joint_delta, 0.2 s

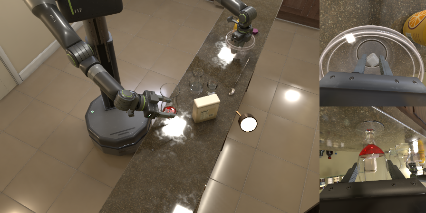R joints 60 -14 28 59 -59 -78, 661 202 1094, 12 87 -47, -99 14 0, 73. L joints 1 70 67 71 -82 0, 365 691 1028, 0 0 -100, -37 93 0, 33. Torso joints 904. Camera 1311 -35 2038, -57 17 -80, 31 95 -2

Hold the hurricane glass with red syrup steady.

R501500497501502499497 L463564557554512540498
